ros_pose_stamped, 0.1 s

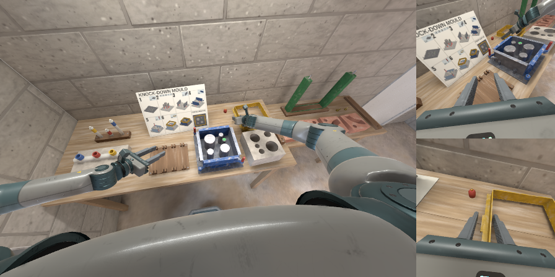R 777 -328 826, 73 5 -68, 8 -100 0, 44. L 486 191 986, 62 -53 -58, -65 -76 0, 50. Base. Head -9 57. Camera 125 -10 1617, 53 -8 -84, -15 -99 0
right_pose: {position: {x: 0.7767, y: -0.3283, z: 0.8261}, orientation: {x: -0.916, y: -0.036, z: -0.399, w: 0.014}}
right_gripper: {position: 0.0435}
left_pose: {position: {x: 0.4862, y: 0.1907, z: 0.9865}, orientation: {x: 0.834, y: -0.304, z: 0.432, w: 0.160}}
left_gripper: {position: 0.0496}
base: {forward: 0.0000, left: 0.0000, turn_left: 0.000}
head: {pan: -0.152, tilt: 0.998}

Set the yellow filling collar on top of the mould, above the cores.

right_pose: {position: {x: 0.7776, y: -0.3281, z: 0.8244}, orientation: {x: -0.916, y: -0.035, z: -0.399, w: 0.014}}
left_pose: {position: {x: 0.4863, y: 0.1906, z: 0.9864}, orientation: {x: 0.834, y: -0.304, z: 0.432, w: 0.160}}
base: {forward: -0.0001, left: 0.0000, turn_left: 0.000}
head: {pan: -0.150, tilt: 0.997}
